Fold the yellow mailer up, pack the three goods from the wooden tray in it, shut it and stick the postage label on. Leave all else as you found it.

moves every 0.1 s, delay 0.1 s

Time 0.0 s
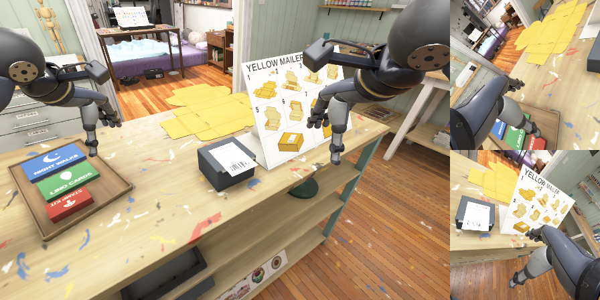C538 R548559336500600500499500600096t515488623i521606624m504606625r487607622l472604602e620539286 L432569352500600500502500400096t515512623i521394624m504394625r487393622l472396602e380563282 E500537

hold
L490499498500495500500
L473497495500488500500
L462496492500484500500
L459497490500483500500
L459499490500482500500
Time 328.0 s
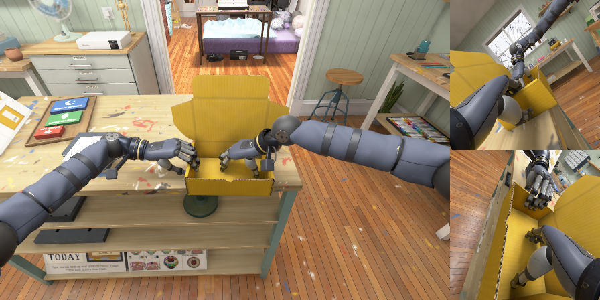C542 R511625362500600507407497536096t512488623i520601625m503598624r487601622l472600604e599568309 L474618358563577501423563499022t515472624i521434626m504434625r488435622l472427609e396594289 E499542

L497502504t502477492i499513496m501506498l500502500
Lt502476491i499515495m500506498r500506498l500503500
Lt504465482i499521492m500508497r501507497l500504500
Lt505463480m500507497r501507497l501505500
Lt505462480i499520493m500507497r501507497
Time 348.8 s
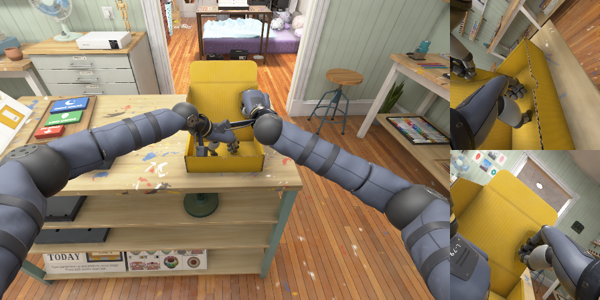C542 R516593400491574567492433574000t513540623i522549625m504550625r487551622l473553609e589589308 L498624383495597524406503467040t513475623i519417625m504423625r488421622l473419609e421570311 E499542

Li502505501m500499501
R502503500499498500500i500501500 Lt502507502
R506503491498494500500 Lt502507502i502504501m500499500
R512503485497490499500
R516503484496487499500 Lt502508501
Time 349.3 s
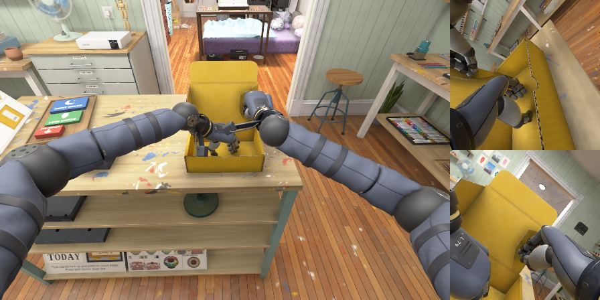C542 R518593397488575565488434574000t513540624i521548625m504550625r487551622l473553609e593589306 L498624383495597524406503467041t513476623i520418625m504422625r488421622l473419609e421570311 E499542

R518503488495485498500 Li501503500
R519502492494483498500
R522501495493483498500
R527501497493484498500
R528500497494486498500e526462486
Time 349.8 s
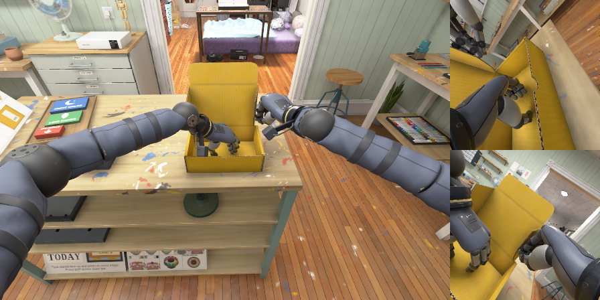C542 R528593390474581552464442573000t513540624i521548625m504550625r487551622l473553609e610579298 L498624383495597524406503467041t513477623i519418624m504422625r488421622l473419609e421570311 E499542

R524500495495490498500 Lt502508502
R516500491496494498500
R507501486495497497500i501502500 Lm500499500
R502501483495500497500
R499502480495502497500
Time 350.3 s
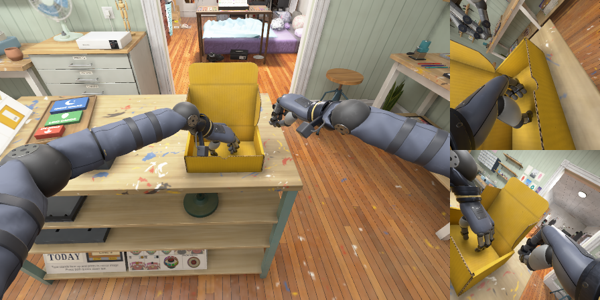C542 R537593383472586542452450572000t513540624i522548625m504550625r487551622l473553609e620566292 L498624383494597524406502467042t513476623i519418624m504421625r488421622l473419609e421570312 E499542

R498501479495503497500t501502499i500504501m500501500r500501500l500501500
R498500480495503497500t501497499i501508501m500505500r500505500l500505500 Li502503501
R498501485495502497500t500491500i501510501m500510500r500508500l500506500
R499502493t500490501i501512501m500511501r500508499l500508500
Rt500492501i500514501m500507500r500508500l500508500
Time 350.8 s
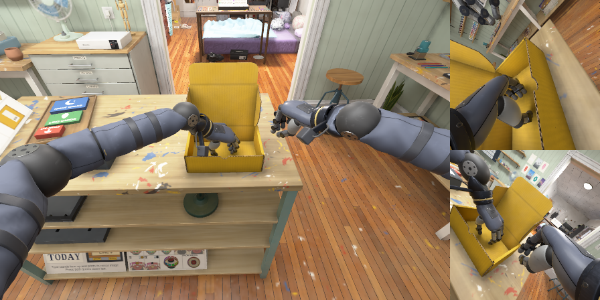C542 R537592371478591536453457578006t514535623i522554626m504557625r487557622l473558609e624565288 L498624383494597524406503467042t513476623i519418625m504421625r488421622l473419609e421570312 E499542

Rt501497501i499508500m500503500
R499502504i499503499
Rt501501500i499499499
hold
R498502503
Rt501501500i500499499
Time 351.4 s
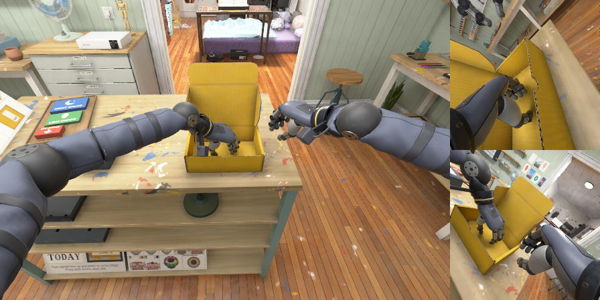C542 R537592371478591536453458578018t514530624i521563626m504562625r487563622l472565609e624564288 L498624383494597524406503467042t513476623i519419625m504421625r488421622l473419609e421570312 E499542

hold
Ri500499500
hold
R500500502t500498500i500502500m500503500r500502500l500502500 L493519500
R502490492498501499500 L493503500
R505478480496502498500t500496500i500504500m500504500r500504500l500504500 L493483500
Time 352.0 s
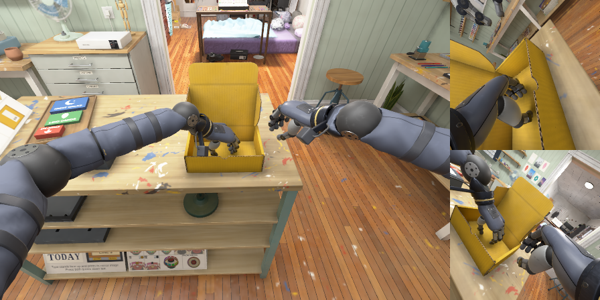C542 R537591370478591535453458578018t515530624i521563625m504564625r487564622l472566609e624564288 L498624383494597524406502467043t513477624i519418625m504421625r488421622l473419609e421570311 E499542

R507471472495502497500i500504500m500503500e509480488 L496463500e496477501
R508467468494502497500t500496500i500504500m500503500r500504500l500504500 L500451498t501502500i500501500e497473501
R508468468494502497500t500496500i500504500m500503500r500504500l500503500 L499459494501496499500e491477498
R505481480 L498479495501495499500
R501494494r500501500 Lt500501500
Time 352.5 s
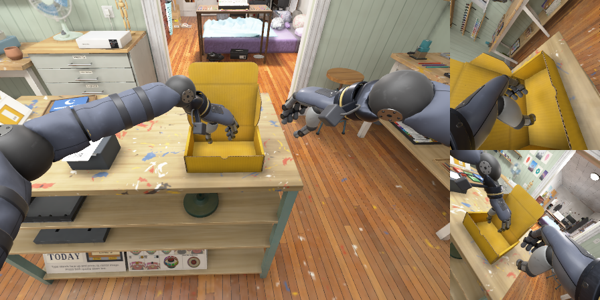C542 R542576355483595528455467583029t515525624i521569625m504569625r487569622l472571609e628555281 L496606381492597523407501464049t515485625i521421625m504421625r488421622l473419609e418560311 E499542

Rl500501500 L500501501
hold
L501500499
hold
hold
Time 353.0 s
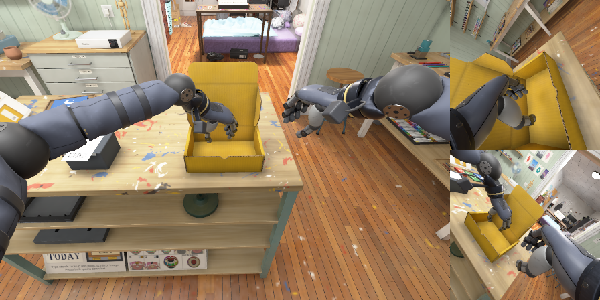C542 R542575354484595527455468583031t515524624i521570625m504569625r487570622l472572609e629554280 L496606381492597523407501463050t515486625i521421625m504421625r488421622l473419609e417559310 E499542

R500497498t500499500i500501500m500502500r500502500l500502500 L499499499500499500500t500499500i500501500r500501500
R504483484497501498500t500498500i500502500m500503500 L496490492502492498500t500496499i500502500r500502500l500502500
R508467469494501496500t500495500i500504500m500505500r500505500l500504500 L493481484504485496500t500488498i500506499m500503499r500504500l500504500
R509461462494501496500 L491480480504482494500t500498500i500501500m500501500
R507465466494502496500 L491487481503482495500t501488498i500507499m500504500r500504500l500503500
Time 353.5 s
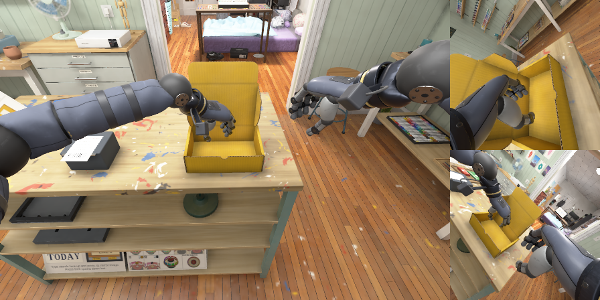C542 R544566345487597523455474585037t515521624i521573625m504573625r487574622l472575609e629551278 L494601376492596525414506450040t515479623i521425625m504422624r488423622l473421609e412556308 E499542

R505480480l500501500 L492492484502483496500t500502501i500502501m500502501l500502500
R502494494 L493494486502483496500t500500501i500503501m500504501r500503500l500503500
L493494486503483496500t499502501i500499500m500500501
L493492485503485496500t500496499i500502499m500501499
L490490486501490496500t500497499i500501499m500500499
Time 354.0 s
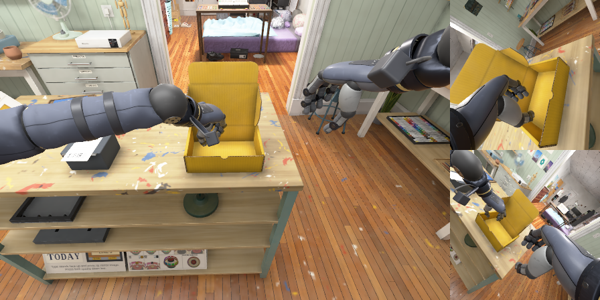C542 R546559338490598519455479587040t515519624i521574625m504575625r487575622l472576609e630547276 L490596367491596528435516426036t515477624i521428625m504425626r488427622l473425609e404553304 E499542

L487488488499495497500t500503500i500497500m500499500r500497500l500497500e486492491
L486487490498497498500t500508501i500494501m500497501r500495500l500495500
L486487489498498498500t500508501r500495500
L486487489499498498500t500508500i500495500m500496500r500495500l500495500
L486488489499498498500t500504500i500498500m500498500r500497500l500497500
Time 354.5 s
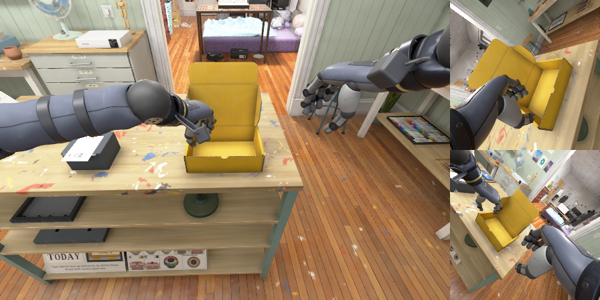C542 R546559338490598519455479587040t515519624i521574625m504575625r487575622l472576609e630547276 L483590361494596527442518420044t515482625i521423626m504423626r488423622l473421609e397551299 E499542

L486487489499498498500t500506500i500495500m500495500r500495500l500495500
L486487489499498498500t500503500i500497500m500497500r500497500l500497500
L486487489499497498500t500506500i500494500m500495500r500495500l500495500
L486487489498497498500t500503500i500497500l500498500
L487487489498498498500t500506500i500495500m500495500r500494500l500496499
